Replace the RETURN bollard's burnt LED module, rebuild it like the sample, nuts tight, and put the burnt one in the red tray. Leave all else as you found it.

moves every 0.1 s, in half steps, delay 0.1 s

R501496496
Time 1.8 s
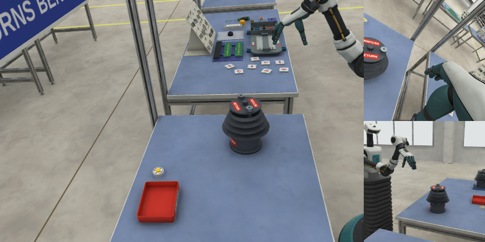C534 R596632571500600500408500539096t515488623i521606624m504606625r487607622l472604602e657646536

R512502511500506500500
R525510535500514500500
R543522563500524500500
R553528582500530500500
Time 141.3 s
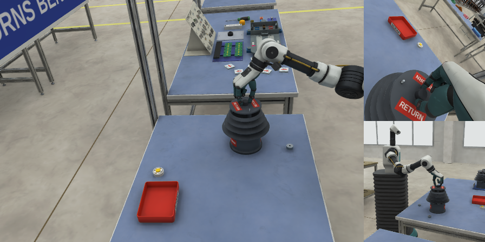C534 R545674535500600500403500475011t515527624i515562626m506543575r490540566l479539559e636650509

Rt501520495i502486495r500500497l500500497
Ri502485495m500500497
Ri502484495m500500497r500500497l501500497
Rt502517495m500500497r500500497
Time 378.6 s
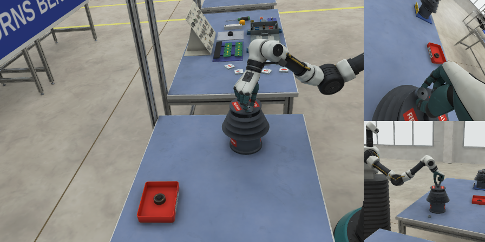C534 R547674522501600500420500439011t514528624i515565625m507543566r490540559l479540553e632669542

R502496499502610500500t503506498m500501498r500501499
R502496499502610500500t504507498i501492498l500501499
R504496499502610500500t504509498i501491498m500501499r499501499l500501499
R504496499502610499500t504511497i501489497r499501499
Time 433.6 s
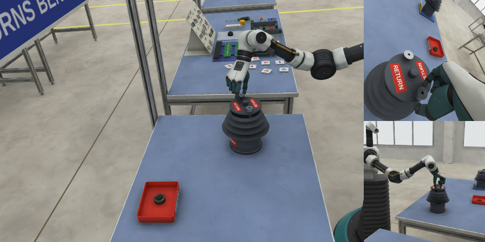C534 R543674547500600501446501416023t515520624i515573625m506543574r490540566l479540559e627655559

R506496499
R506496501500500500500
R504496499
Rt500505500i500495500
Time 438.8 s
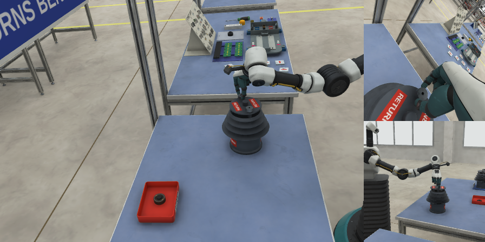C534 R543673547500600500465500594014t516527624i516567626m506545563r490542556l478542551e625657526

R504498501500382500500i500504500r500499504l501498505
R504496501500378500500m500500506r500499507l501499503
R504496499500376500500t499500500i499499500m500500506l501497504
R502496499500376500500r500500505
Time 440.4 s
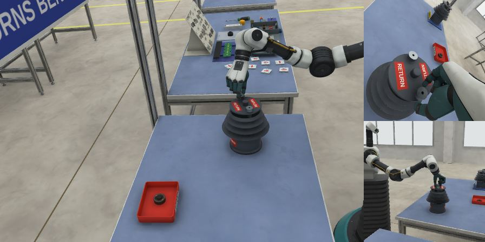C534 R543673547500600500452500412022t515521624i515573626m507544574r490540566l479539559e626652558

R503496497t500505500i500493500
Rt500504500i500492500
Rt500504500i500498499
Rt500504500
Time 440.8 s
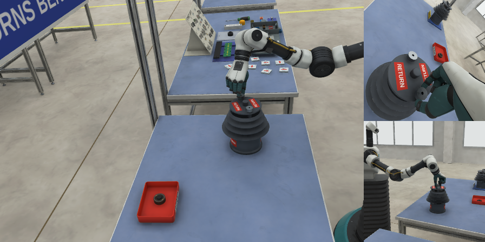C534 R543673547500600500452500412013t515527625i515565627m507544574r490540566l479539559e626652558

Rt500504499i501491498
Rt501509497i502485496m500500497r500500498l500500498
Rt501513496i503480495r500500497
Ri503482494m500500497l501500497
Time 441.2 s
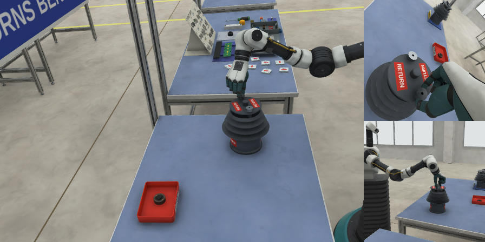C534 R543673547500600500452500412011t515528624i515564626m507544572r490540565l479539558e626652558

R504496501500516500500t501514496i503483495m500500497r500500497
R506496501500550500500m500500497r500500497l501501498
R506496501502582500500m500500497l501500498
R506496499502602500500m500500497r500500497l500500498
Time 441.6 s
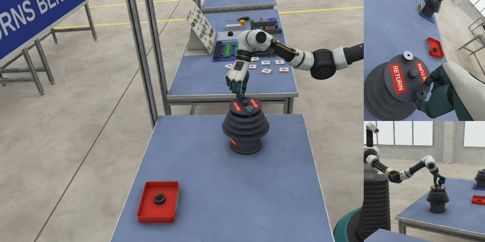C534 R543673547500600500435500424010t514528624i516564626m507544569r490540561l479540556e628655559

R504496499500606500500
R504496499500608500500t503513497m500500497r500501497l500500498
R504496499500608500500
R504496499502610500500m500500497r500501498l500501498
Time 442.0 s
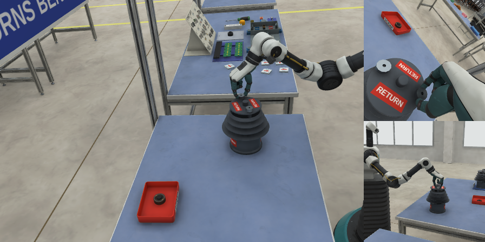C534 R543673547500600499400500494010t514528624i516564626m507544565r490541558l479540553e634668553

R504496499502608499500
R505496497502610499500
R505496497502610499500m500501499r500501499l500501499
R505496497502610499500
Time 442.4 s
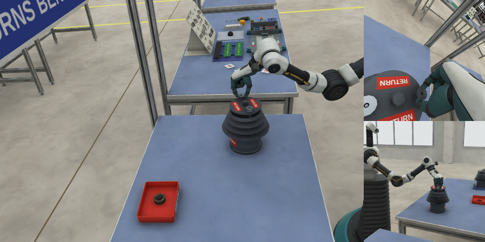C534 R543673547500600499416500554011t515528624i516564626m507544563r490541557l478541552e632669539

R505496497502608499500
R505496497502602500500t503514496r499502499
R505496497502592500500
R505496497500562500500
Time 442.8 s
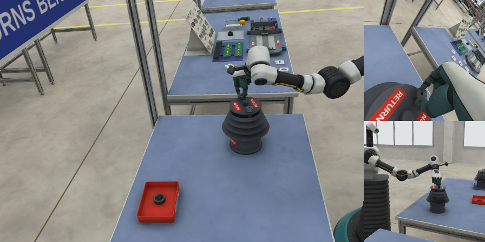C534 R543673547499600500471500596011t515528624i516563626m507545562r490543556l478541551e626658526

R505496497500530498500
hold
R503496497500500500500
hold
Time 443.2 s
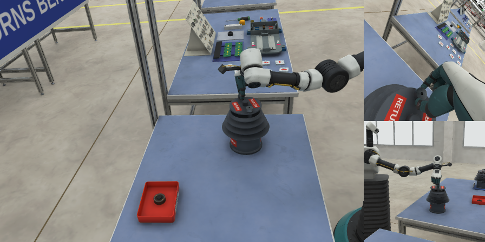C534 R543673547500600500492500600011t515528624i516563626m507545562r489543556l478541551e622650523

hold
hold
R503496497500494500500t502511497i501487496
R503496497500484500500t501504499i500495499
R503496497500454500500t500499500i500501500
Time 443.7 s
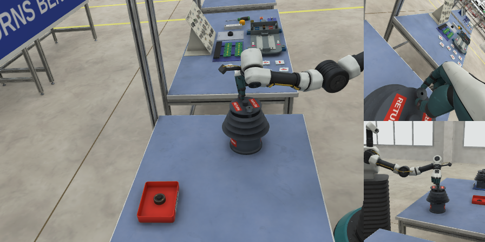C534 R543673547500600500489500599011t515528624i515564626m507545562r489543556l478541551e622650523

R502496499500426500500t500497500i501503500
R504496499500404500500t500495500i501504499
R504496501498392500500t500491500i501508499m500499505r500499502l501498502
R504496501498382500500t500494500i500508499m500498507r500498506l501498506
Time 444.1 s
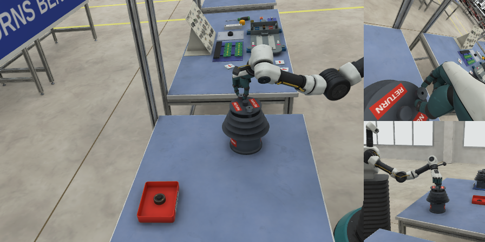C534 R543673547500600500442500581017t516524624i516569626m507545562r489543556l478541551e627661528

R502496500500378502500t499498500i499504500m500498508r500498504l500500504
R502496500500376502500i499500500m499500506r500498506l500500503
R502496500500376500500i500498500m499501505r500499505l500500502
R504494501500376500500
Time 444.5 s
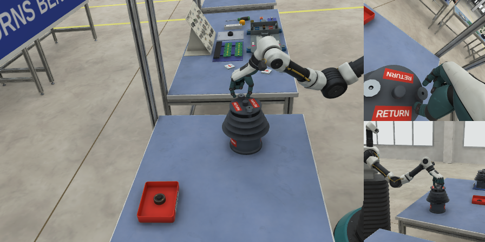C534 R543674547500600500401500512023t515521624i515574625m506543572r490540562l478540556e633670545

R504494499498378500500i500499500m500500502l500500502
R504496499498382500500r500500501
R502494500496390499500l501500501
R502496500496402499500l501500501
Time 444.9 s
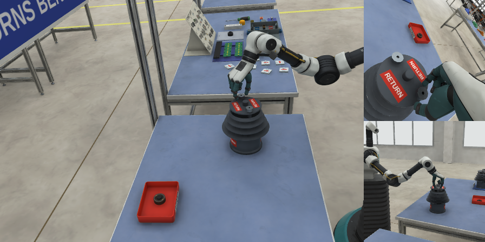C534 R543674547500600501423501436022t515521624i515573625m506543574r490540565l478540558e632662560

R502494499498436501500
R504496499500470502500
R504496499l500499501
R504496501500500500500
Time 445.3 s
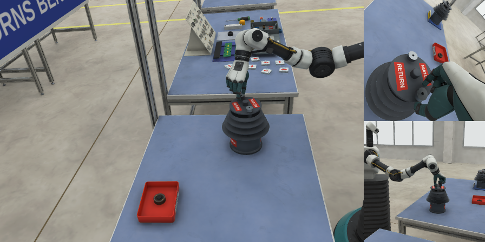C534 R543674547500600500452500412022t515521624i515573625m506543574r490540566l479540559e626652558

hold
hold
hold
Rt500504500i500495500
hold
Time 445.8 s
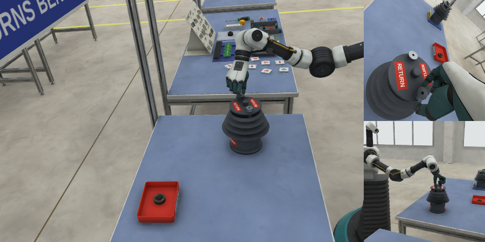C534 R543674547500600500452500412022t515521624i515573625m506543574r490540566l478539560e626652558

Rt500504500i500495500
Rt500504500i500494500
Rt500504500
Rt500504500i500494500
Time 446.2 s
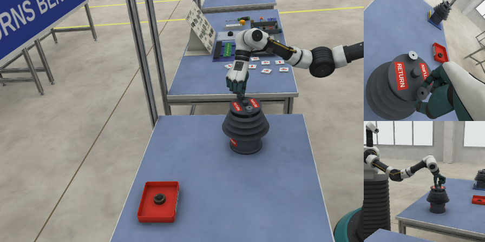C534 R543674547500600500452500412014t515526624i515567626m506543574r490540566l478539560e626652558

Rt500504500i500499499
R504496499t500502499i500495498
Rt501508498i501490497m500500498r500500498l501501498
Rt501513496i502485496m500500497r500500497
R504494499500504500500i502484496m500500497l501501497
R504496499500532500500m500500497r500500497
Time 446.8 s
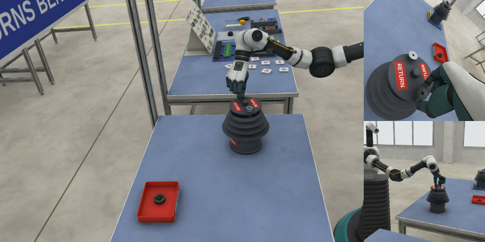C534 R543674547500600500452500412011t515528624i515565625m506543573r490540564l479540558e626652558

R504496501500568500500m500500497r500500497l501500498
R504496501502594500500t501513497i502486496m500500497l500500498
R504496501500604500500m500500497r500500497l500500498
R502496499500608500500
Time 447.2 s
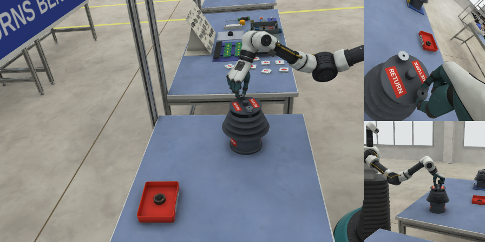C534 R543674547500600500423500436010t514529624i515565626m506544569r490540561l479540555e631660561

R502496499500608500500m500500497r500501497l500501498
R502496499502608500500
R502496499502608500500t502513496m500500497r500501498l500501498
R502496499502608499500
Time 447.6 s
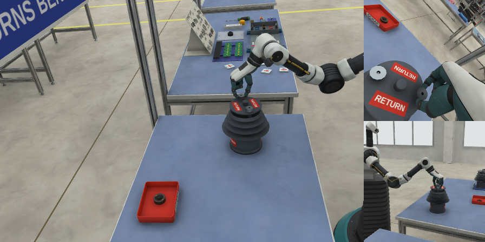C534 R543674547500600499401500512010t514528624i515564626m506544565r490541558l478541553e633670546

R502496499500608498500
R502496499502608499500t503513497m500501499r500501499l500501499
R502496499502608500500
R502496499502604500500
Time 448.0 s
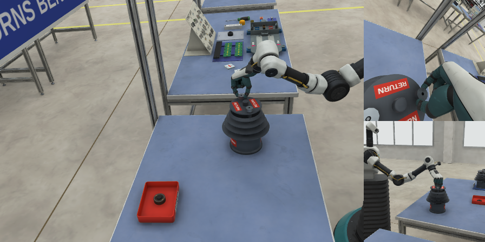C534 R543674547500600499428501569011t513528624i515564625m506544564r490541557l478541552e630666533

R502496499500598500500t504514496i502487496m500501499r500501499
R502494499500580498500
R504494499500546498500
hold
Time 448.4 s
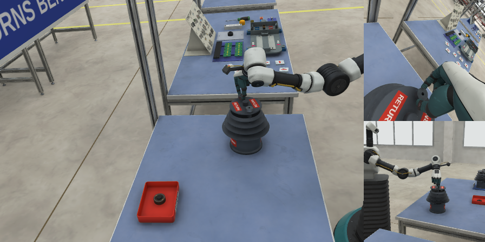C534 R543674547500600500483500599011t513528624i515564625m506545563r490542556l478542551e623652524

R504496499500502500500
hold
hold
hold
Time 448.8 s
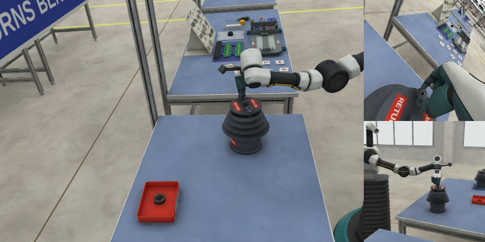C534 R543674547500600500491500600011t514528624i515564625m506545562r490543556l478542551e622650523

hold
R502494499500494500500t503510497i502490497
R502494499500484500500t501503499i500497499
R502496499500456500500t500499500i500501500
R502496499500428500500t500497500i500503500
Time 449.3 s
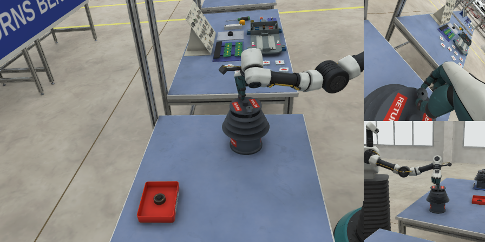C534 R543674547500600500486500599012t515528624i515565625m506545562r490543556l478542551e623651524

R504496499500404500500t499495500i500504500
R504496501500392500500t499492500i500507500m500499505r500500503l501498503
R504496501500382500500t500495500m500499506r500499503l500499503
R502496500500376500500t501498500i500503500m500500506r500498507l500499504
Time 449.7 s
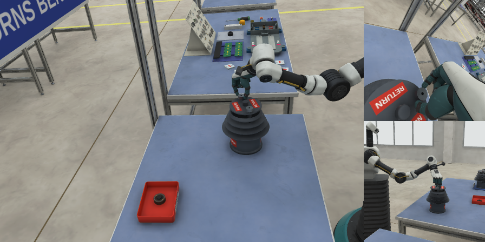C534 R543674547500600500427500569022t514521624i515571626m506545565r490542557l478541553e631667535

R502496499498376501500m500500506r500499504l500499502
R502496499498376500500m500499505r500499503l501498504
R504496499498376500500m500499504r500500502
R504496499498378500500l501499503
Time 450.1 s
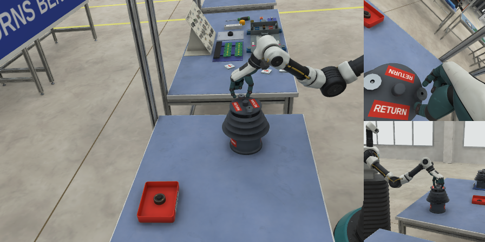C534 R543674547501600501400501502023t515520624i515573626m507544572r490541562l478540556e633669550

R504496499498380500500m500500502r500500502
R502494499498390501500r500500502l500500502
R502494500498402500500
R502494499498434500500r500500501
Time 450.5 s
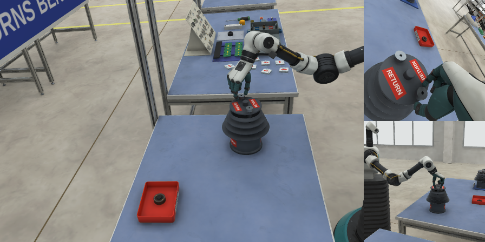C534 R543674547500600501429501430023t515520624i515573626m507543574r490541565l479539559e630659560

hold
hold
R504496499500500500500
hold
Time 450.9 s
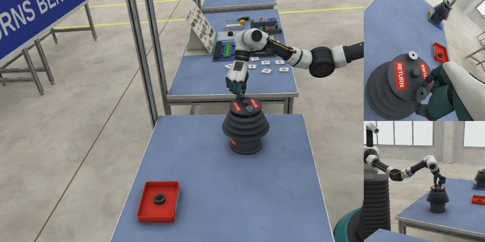C534 R543674547500600500452500412023t515520624i515573626m507543574r490541566l479539560e626652558

hold
Rt500504501i500494500
hold
R504496499t500505500i500494500
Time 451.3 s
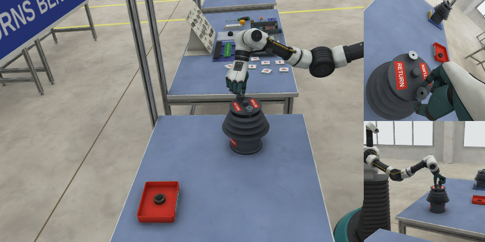C534 R543674547500600500452500412018t515523625i515569626m507543574r490541566l479539560e625651558

Rt500506500i500493500
Rt500506500i500494500
Rt500505500i500498500
Rt500503499i501494498
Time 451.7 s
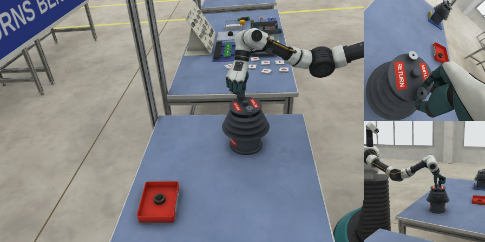C534 R543673547500600500452500412012t515527625i515566626m507544574r490541566l479539560e625652558

Rt501508498i502489497m500500498r500500499l500501498
Rt501513496i503483495m500500497r500500497l501500497
Rt501515496i503483495l501501497
R504496499500516502500m500500497r500500497l501501497
R504496501500552500500i502484495m500500497r500500497
R504496501500584500500m500500497l500500498
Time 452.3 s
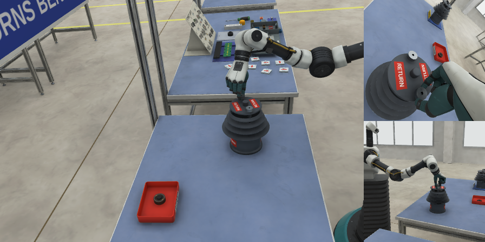C534 R543674547500600500449500414011t515528625i516564626m507544571r490541563l479540556e626652558

R504496501500600500500m500500497r500500497l500500498
R504496499502604500500
R502496499500608500500t503514496m500500497r499501497l500501498
R502496499500608500500
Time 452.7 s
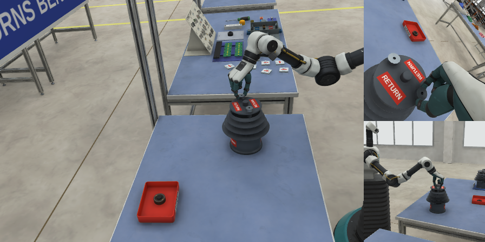C534 R543674547500600500409500459010t514528624i516564626m507544568r491541559l479540554e633665559

R502496499502608500500t504514496m500500497l500501498
R502496499502608500500m500500497r500501498
R502496499502610500500
R502496499502608500500
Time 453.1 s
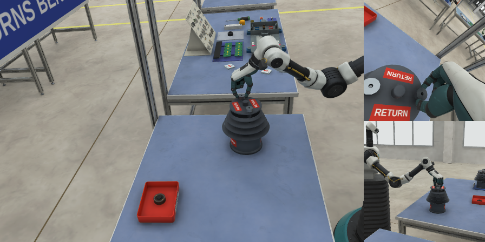C534 R543674547500600499405500530011t513528624i516563626m507544564r490542557l478541552e633670544

R503496497502610499500t505516496i501486496m500501499r500501499
R503496497500606498500
R503496497500600498500
R502496499500592498500
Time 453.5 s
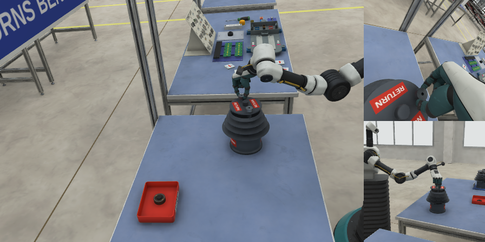C534 R543674547500600499449500586011t513528624i515564626m507545563r490543556l478541551e628662529

R502494499502564499500
R502494499502530500500t507515496
hold
hold
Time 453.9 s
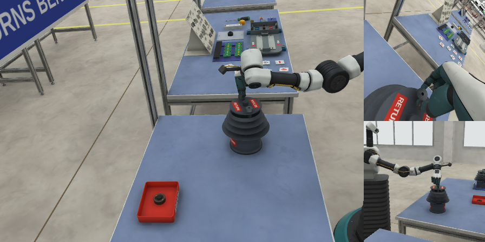C534 R543674547500600501491499600011t513528624i515564626m507545562r490543556l478541551e622650523

hold
R503496497
hold
R503496497498498500500t504511497i501490497
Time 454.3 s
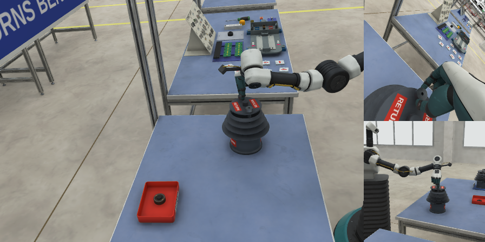C534 R543674547500600501491499600011t514528624i515564626m507545562r490543556l478541551e622650523

R502496499498494500500t501503499i500497499
R502496499500482500500t500498500i500501500
R502496499500452500500t500496500i500503500
R504496499500424500500t500495500i500506500m500500501r500500501
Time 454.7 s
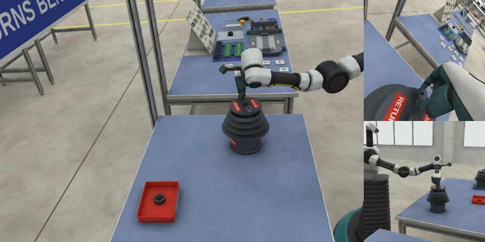C534 R543674547500600500486500599013t514527624i515565626m507545562r490543556l478541551e623651524

R504496501500404500500t500492500i500508499m500499505r500497503l500499504
R504496501500390500500t500496500m500498507r500498506l500499503
R504496501500380500500i500503500m500498508r500499504l501497504
R504496499500376500500t501501500i501500500m499500506r500500506l501499504
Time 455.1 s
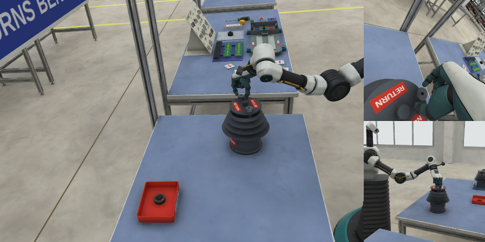C534 R543674547500600500433500574023t514520624i515573625m507544567r490540559l478540554e629665532

R504496499500376500500m499501504l501499504
R502496499500376500500i500499500m500501503r500500504
R502496499498376500500l500500502
R502496499498376500500m500500501
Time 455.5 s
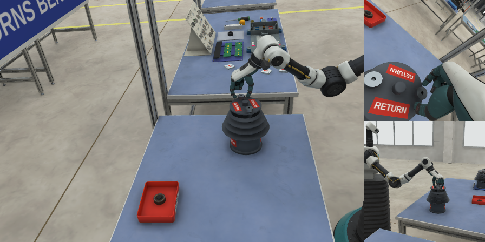C534 R543674547501600501400501500022t515521624i516574625m506544573r490540565l479539558e634669550

R502494499496382499500
R502494499496392499500
R502494499498406500500
R504496499498438501500
